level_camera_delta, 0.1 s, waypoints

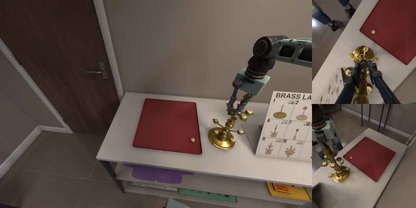R 360 445 422, 0 100 0, -69 0 73, 21. Camera 726, 0 70 71, 100 0 0

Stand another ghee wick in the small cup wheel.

R500504500500500500511
